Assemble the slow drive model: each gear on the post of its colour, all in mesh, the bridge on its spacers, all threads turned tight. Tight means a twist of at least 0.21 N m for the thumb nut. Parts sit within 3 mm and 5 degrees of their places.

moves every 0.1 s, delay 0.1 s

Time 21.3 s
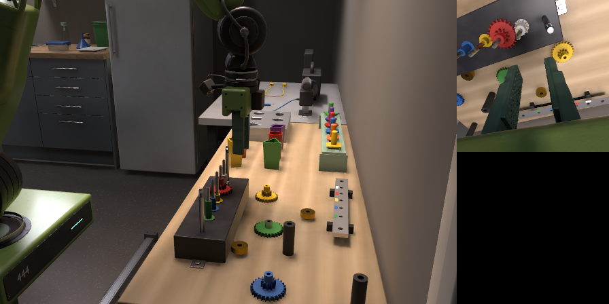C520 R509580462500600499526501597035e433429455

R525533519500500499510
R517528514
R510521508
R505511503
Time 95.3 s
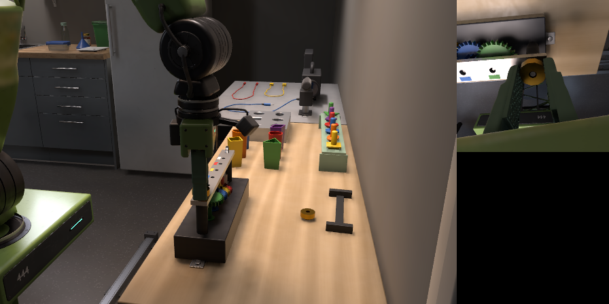C520 R490582414500600500494500400027e423426434

hold
hold
R500500500500500500510
R500500500500500500509
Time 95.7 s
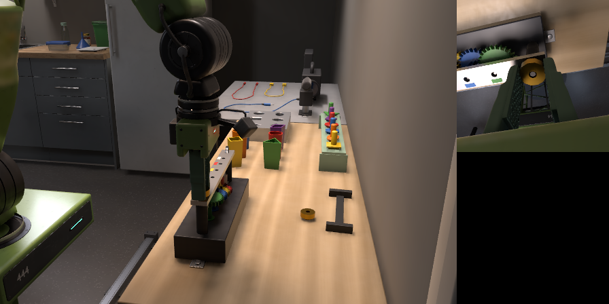C520 R490582414500600500487500401027e423426434

hold
hold
R500500500500496500500
R500500500500481500500
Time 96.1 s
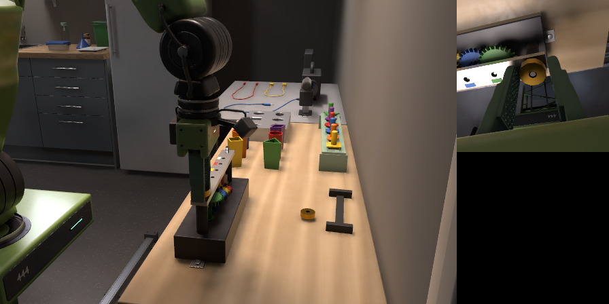C520 R490582414500600500487500401036e423426434

R500500500500467500500
R500500500500462500500
R500500500500461500500
R500500500500460500500
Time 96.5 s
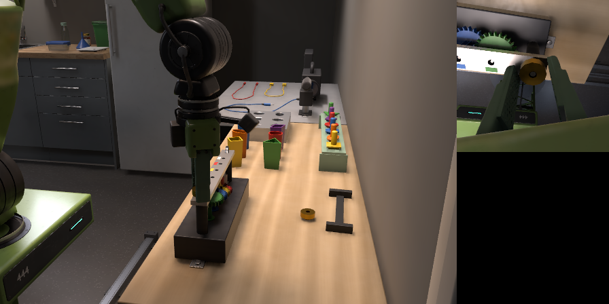C520 R490582414500600500528500404036e423426434

R500500500500460500500
R500500500500461500500
R500500500500461500500
R500500500500460500500
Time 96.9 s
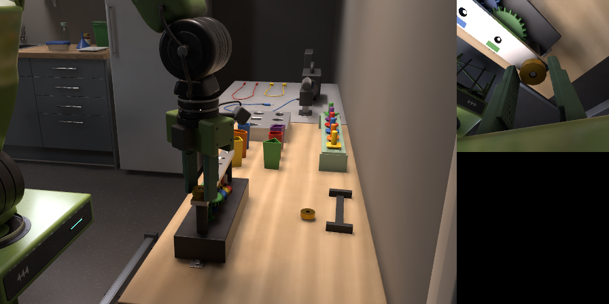C520 R490582414500600500578500437036e423426434

R500500500500460500500
R500500500500461500500
R500500500500461500500
R500500500500460500500
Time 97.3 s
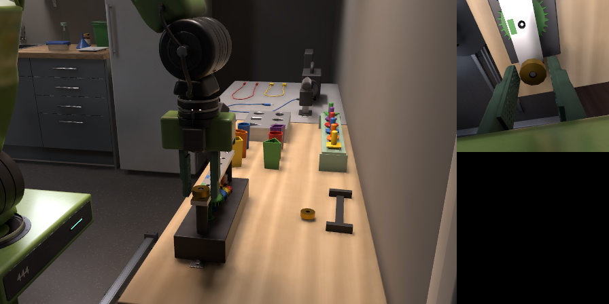C520 R490582414500600500600500493036e423426434

R500500500500460500500
R500500500500461500500
R500500500500470500464
R500500500500485500500
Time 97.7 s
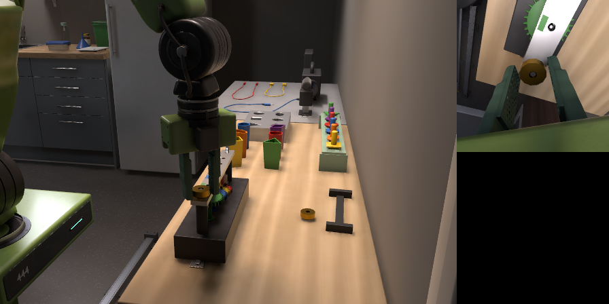C520 R490582414500600500586500551036e423426434

hold
hold
hold
hold
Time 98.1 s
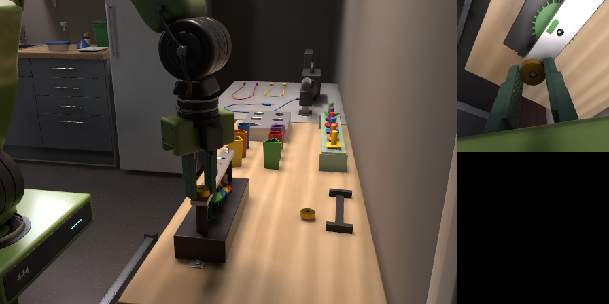C520 R490582414500600500579500562028e423426434

R500500500500510500500
R500500500500526500500
R500500500500536500500
R500500500500540500500
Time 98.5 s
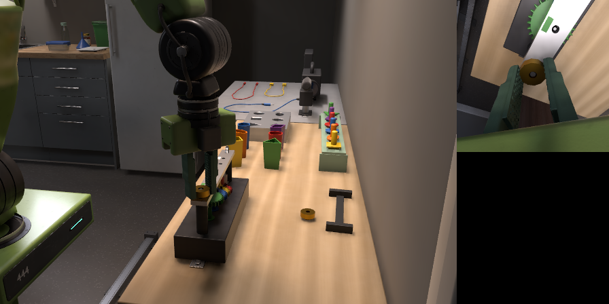C520 R490582414500600500589500546027e423426434

R500500500500540500500
R500500500500540500500
R500500500500540500500
R500500500500540500500
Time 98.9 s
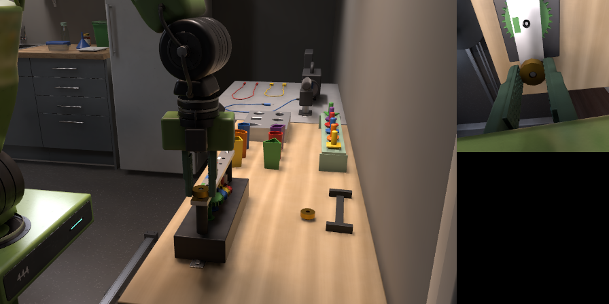C520 R490582414500600500599500487027e423426434

R500500500500540500500
R500500500500540500500
R500500500501540500500
R500500500501541500500
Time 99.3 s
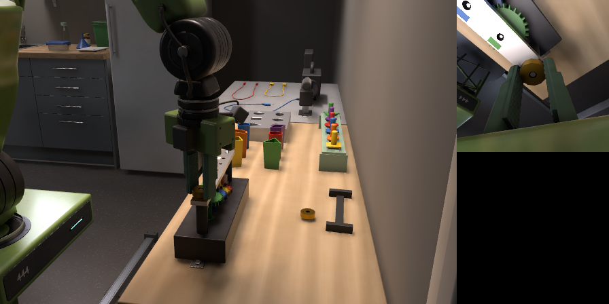C520 R490582414500600500574500433027e423426434

R500500500500541500500
R500500500500538500500
R500500500500524500500
hold
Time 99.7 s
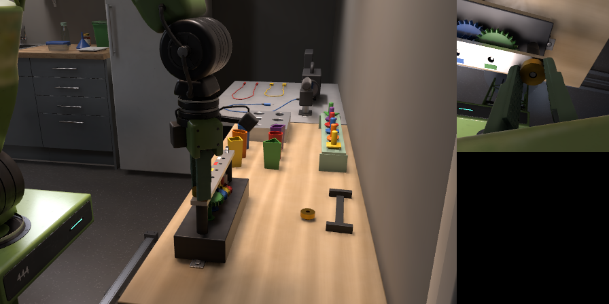C520 R490582414500600500524500403027e423426434

hold
hold
R500500500500502500510
R500500500500502500509
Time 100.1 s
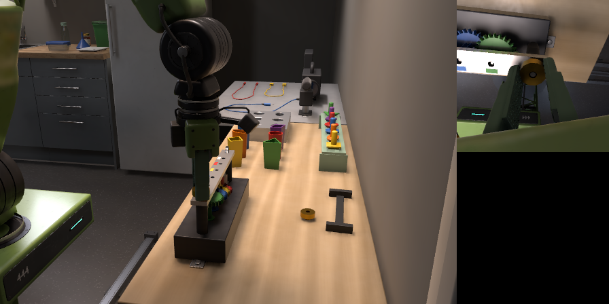C520 R490582414500600500518500402028e423426434

hold
hold
R501495501500495500500
R502485502500485500500
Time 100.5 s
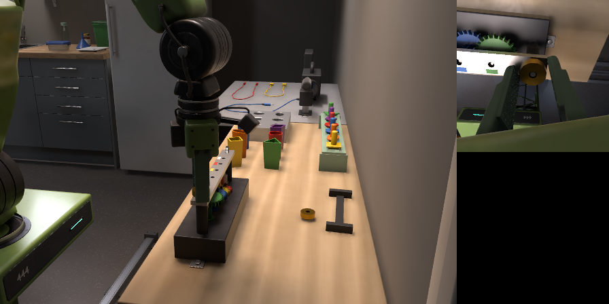C520 R490582414500600500517500401037e423426434

R507481505500476500500
R515484509500469500500
R520492513500466500500
R522498515500465500500
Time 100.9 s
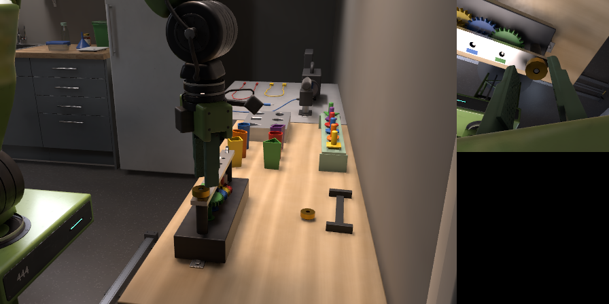C520 R494575416500600500548500412037e420425436

R523503515500465500500
R524506515500465500500
R522508515500465500500
R522509514500466500500
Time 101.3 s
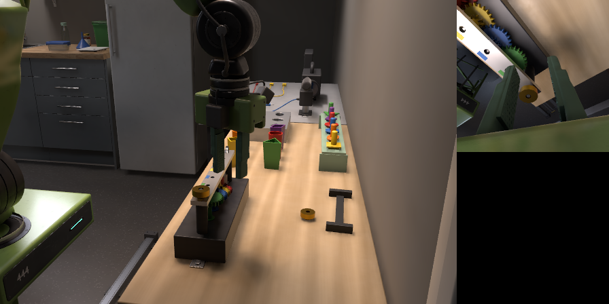C520 R503576423500600500586500449037e427427438

R522510514501466500500
R522510514501465499500
R522511514500465499506
R521511514500466500500
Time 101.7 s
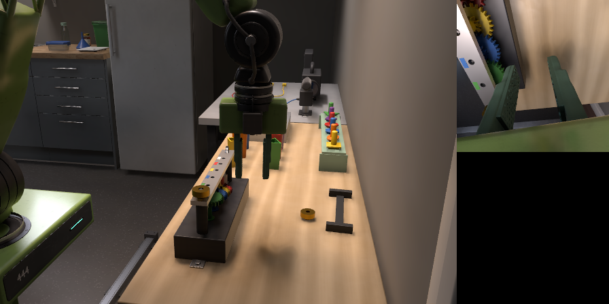C520 R513580429500600500600500500037e436431440

R521512514500466500511
R521513514500465500500
R521513513500465500505
R521514513500465500500
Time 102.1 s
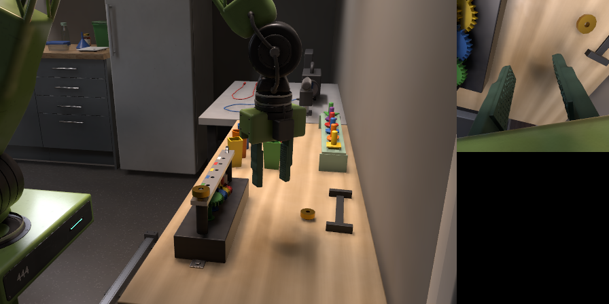C520 R522585436500600500586500551048e447435442

R519513514500465499506
R520514513500466499500
R520515512500466500505
R520516513500465500500
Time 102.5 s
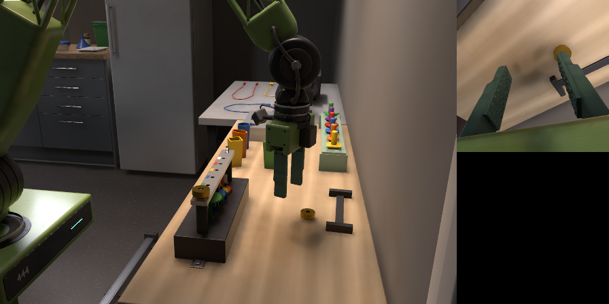C520 R531591441501600500548500587059e456440445

R518516511500467500504
R514516509500470500500
R509512506500478500500
R504505503
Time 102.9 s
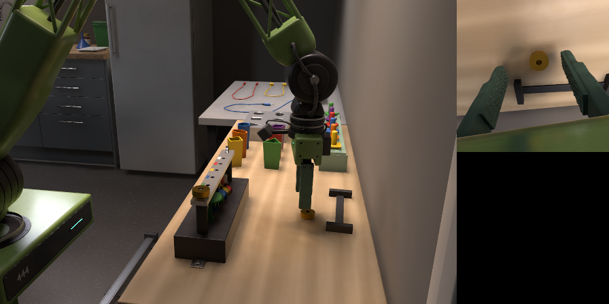C520 R539599446500600500500500600069e466445448

hold
hold
R503509500500500500480
R505518500500500500472
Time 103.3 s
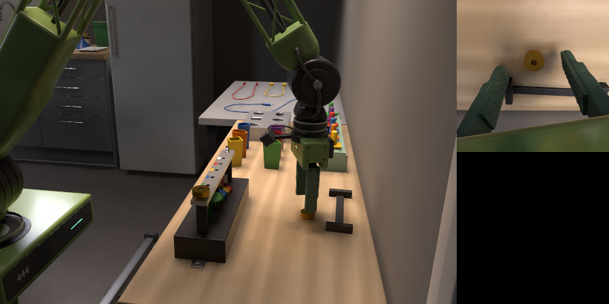C520 R540600447500600500492500600069e467446448

R504522500
R501518500
R500512500
R500506500
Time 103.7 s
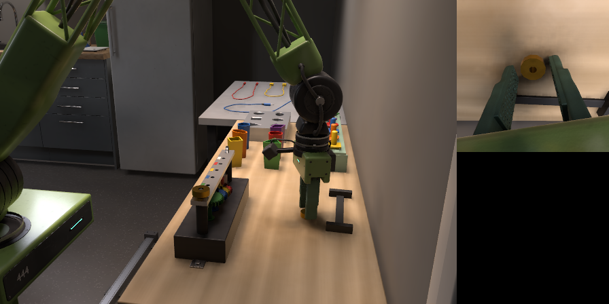C520 R541608447500600500492500600041e474451448

hold
R500500500500500500460
hold
hold
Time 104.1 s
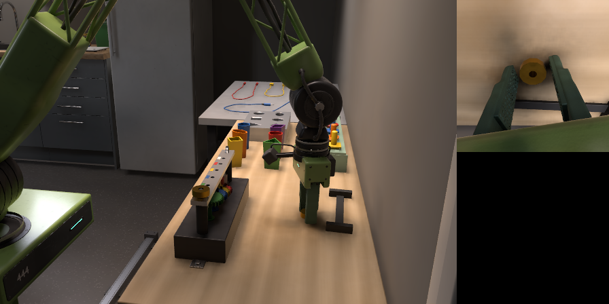C520 R541609447500600500492500600040e475451448

hold
hold
hold
hold
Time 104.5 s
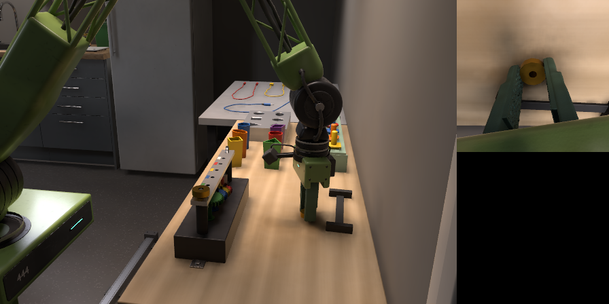C520 R541609447500600500492500600027e475451448

hold
R497491502500488500500
R494482504500476500500
R489479506500470500500
R486482507500466500500
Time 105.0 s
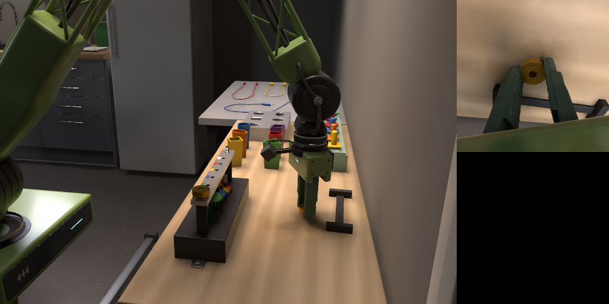C520 R540605448500600500474500597027e471449449

R484482509500465500500
R484482509500465500500
R485483509500464500500
R484483509500464501500
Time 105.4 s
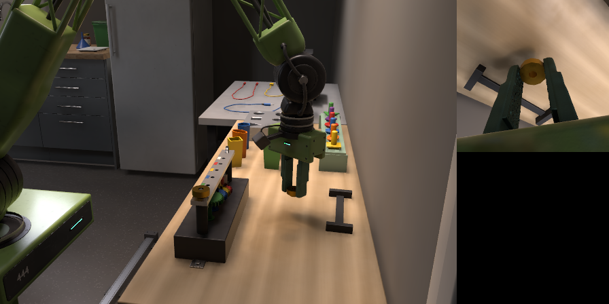C520 R533598452501600500429501571027e462443450

R483484509500465501500
R484484509500465500500
R483484509500465500500
R483485510500464500500
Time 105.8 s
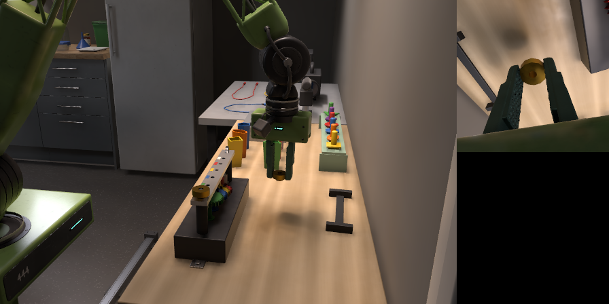C520 R526590455500600500403500524027e452438452

R483485510500464500500
R483484509500465500500
R482485510500465501500
R482486510500465501500
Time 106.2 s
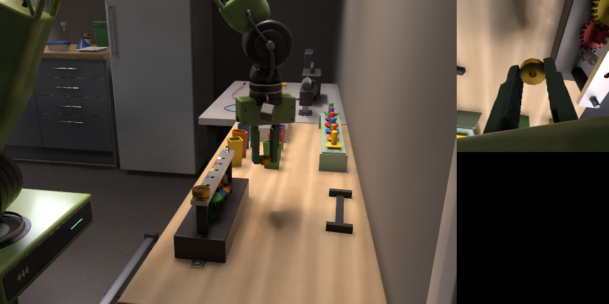C520 R518584459501600500405501470027e442433454

R482486510500464500500
R482486510500464500500
R482487511500465500500
R482489511500465500500
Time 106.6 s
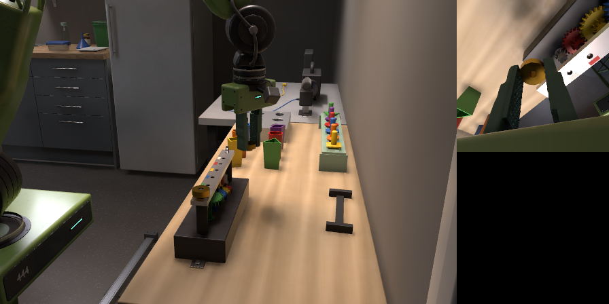C520 R510577464500600500434500425027e432429455

R480491510500465500500
R480495510500466501500
R486504508500473501500
R494512504500482500500
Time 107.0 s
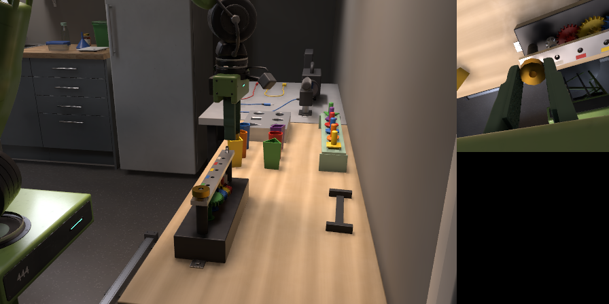C520 R502574468500600500481500402027e423426457

R498511501500491500500
hold
hold
hold
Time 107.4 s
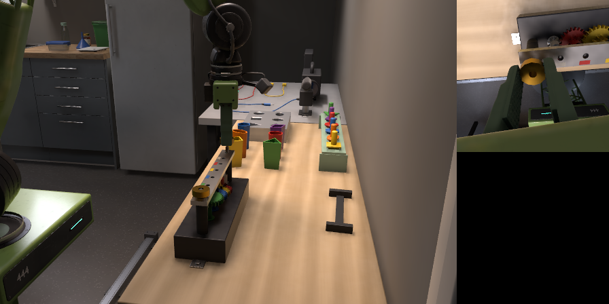C520 R500577469500600500498500400027e425427457

R500501501
R500502501
R500503500
R500503500
R500504500
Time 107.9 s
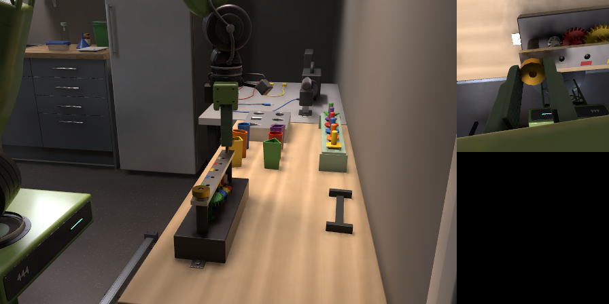C520 R500578470500600500498500400027e426427458

R500504500
R500504500
R499504500
R499504500
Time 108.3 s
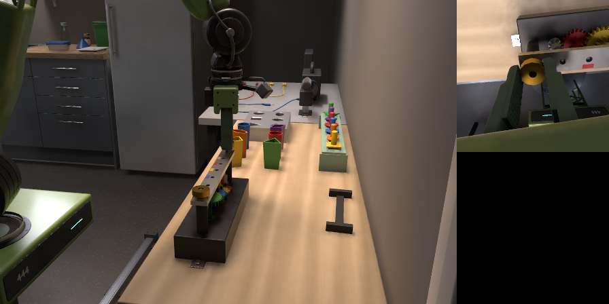C520 R500580469500600500498500400027e427427458

R500503500
hold
hold
R500501501500517500500
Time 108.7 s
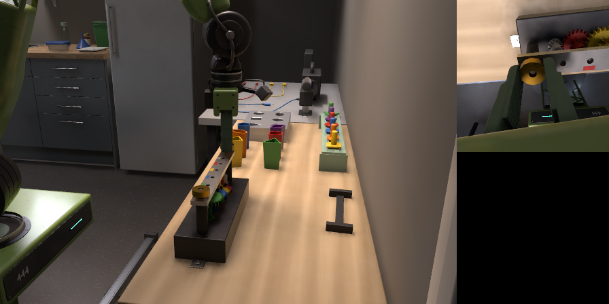C520 R500581469500600500498500400027e428428458

R500501501500533500500
R500501501501539500500
R500501501501540500500
R500501501500540500500
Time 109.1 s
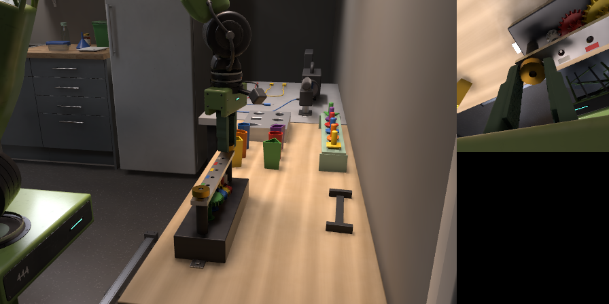C520 R500581469500600500453500412027e428428458

R500501501500540500500
R500501501501541500500
R500501501501540500500
R500501501500540500500
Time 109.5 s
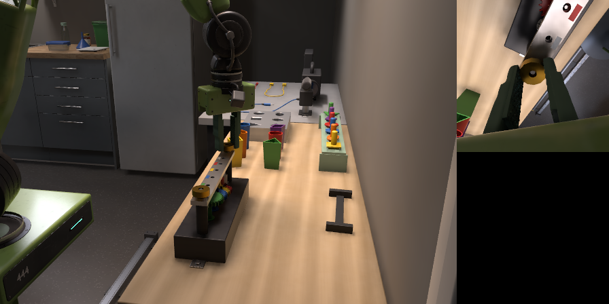C520 R500581469500600500411500455027e428428458

R500501501500540500500
R500501501501540500500
R500501501501540500500
R500501501500540500500
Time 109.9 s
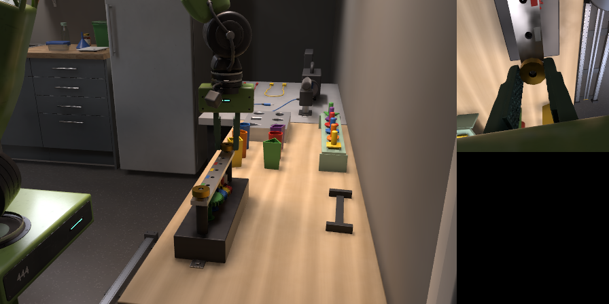C520 R500581469500600500401500513027e428428458

R500501501500540500500
R500501501500540500500
R500501501500540500500
R500501501501540499500
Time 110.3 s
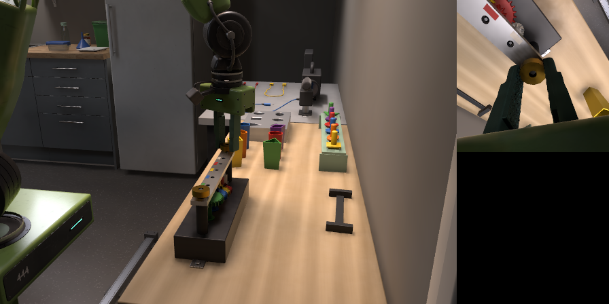C520 R500581469500600500426500567027e428428458

R500501501500540499500
R500501501500541500500
R500501501500541500500
R500501501500540500500
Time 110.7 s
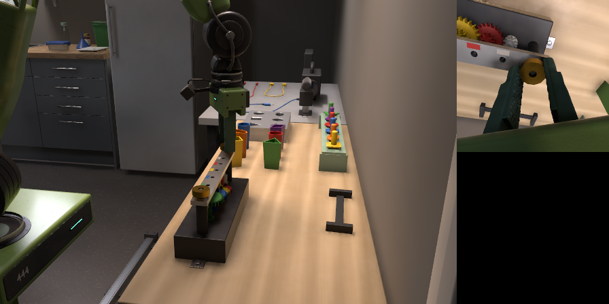C520 R500581469500600500478500597027e428428458

R500501501501540500500
R500501501501540500500
R500501501500540500500
R500501501500540500500
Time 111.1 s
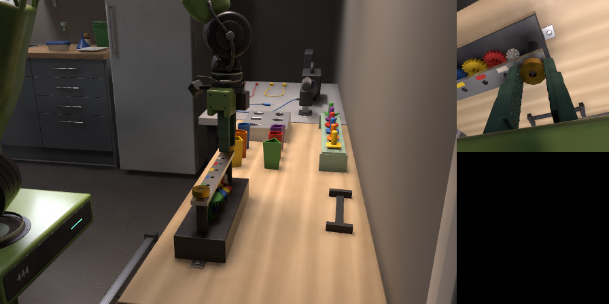C520 R500581469500600500537500593027e428428458

R500501501501540500500
R500501501501540500500
R500501501500540500500
R500501501500540499500
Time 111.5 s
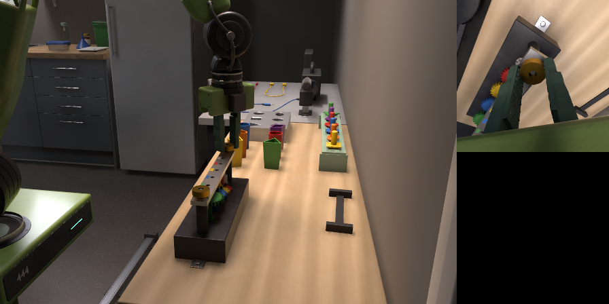C520 R500581469500600500583500555027e428428458

R500501501501540499500
R500501501501540500500
R500501501501539500500
R500501501500539500500
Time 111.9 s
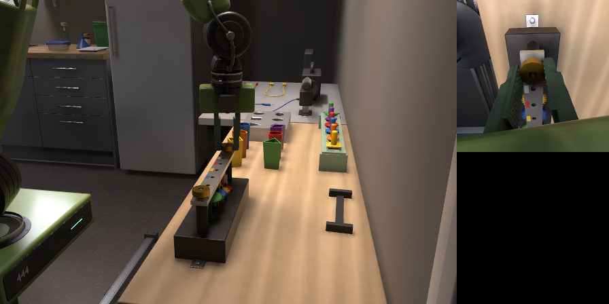C520 R500581469500600500600500498027e428428458

R500501501500540500500
R500501501501540499500
R500501501501540499500
R500501501500540500500
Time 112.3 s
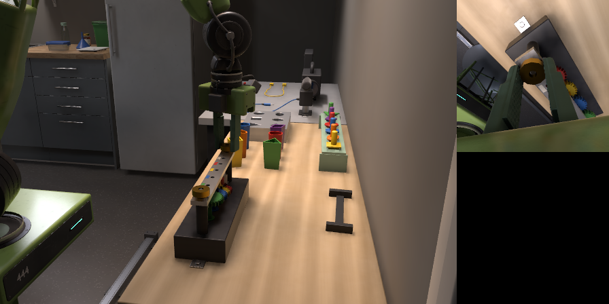C520 R500581469500600500581500442027e428428458

R500501501500540500500
R500501501500539500500
R500501501500526500500
R500501501500510500500
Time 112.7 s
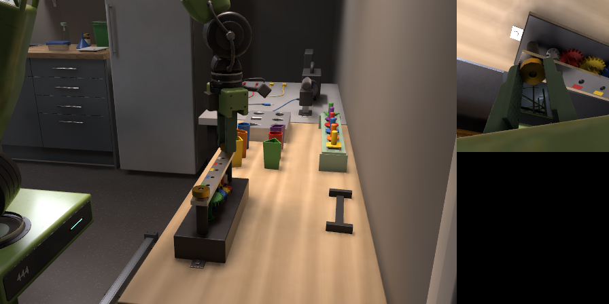C520 R500581469500600500537500407027e428428458

hold
hold
R500501501500500500510
R500501501500500500509
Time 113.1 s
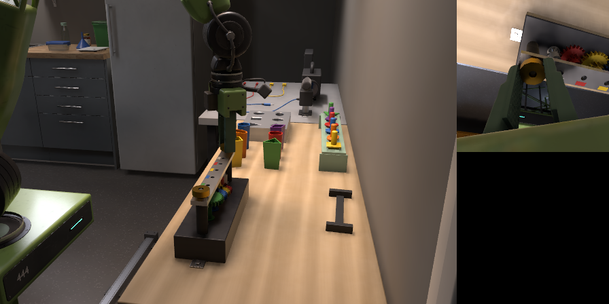C520 R500581469500600500533500405027e428428458

hold
hold
R500500499500494500500
R500500499500478500500
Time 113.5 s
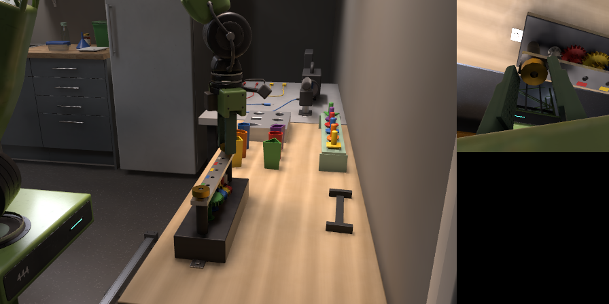C520 R500581470500600500534500406036e429428458

R500500500500465500500
R500500500500461500500
R500500500500461500500
R500500500500461500500
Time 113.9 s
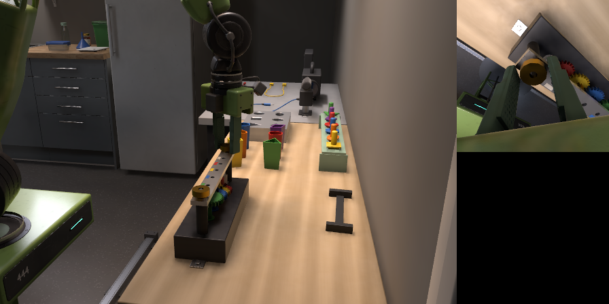C520 R500581469500600500575500434036e429428458

R500500500500460500500
R500500500500460500500
R500500500500461500500
R500500500500461500500
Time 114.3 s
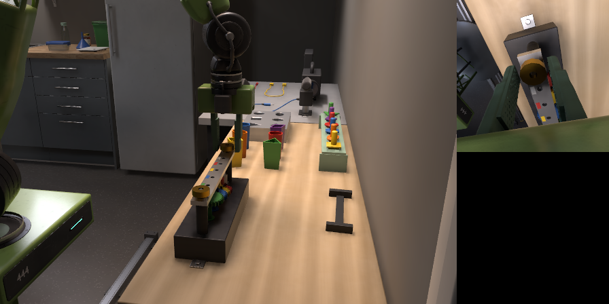C520 R500581469500600500599500489036e428428458

R500500500500461500500
R500500500500460500500
R500500500500460500500
R500500500500461500500
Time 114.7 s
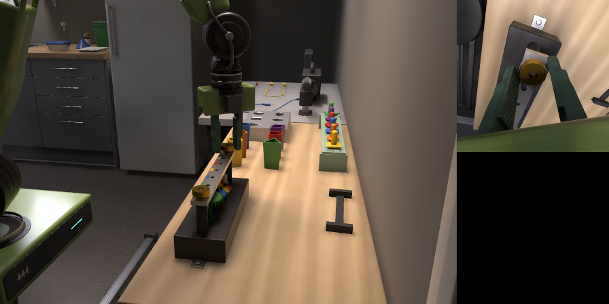C520 R500581469501600500588500547036e428428458

R500500500500461500500
R500500500500460500500
R500500500500460500500
R500500500499461500500
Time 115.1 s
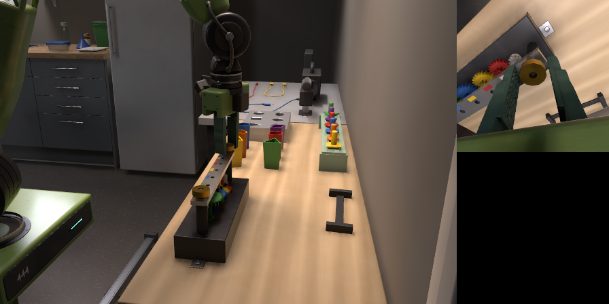C520 R500581469501600500546499589036e428428458

R500500500499461500500
R500500500500461500500
R500499500500460500500
R500499500500460500500
